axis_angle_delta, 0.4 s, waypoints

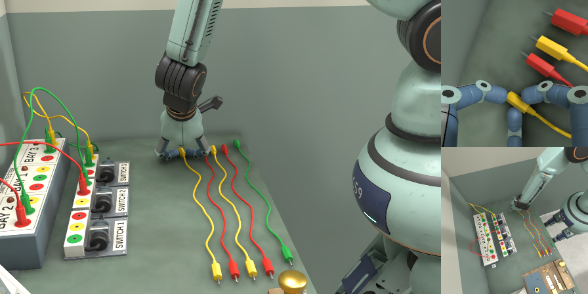R 383 -254 7, -3 -53 -85, 3 85 -53, 20, tips 0 -18 132, 15 9 133, -15 9 132. Base. Camera 455 749 483, -14 -90 -42, -99 15 0

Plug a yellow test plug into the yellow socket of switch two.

position: -0.1 1.2 -0.1; rotation: -0.05 -0.23 0.97 2.2; gripper: 2.3; thumb: 0.0 -0.2 0.1; index: 0.2 0.1 0.0; middle: -0.1 0.0 0.0
base: 0.0 0.0 -0.1
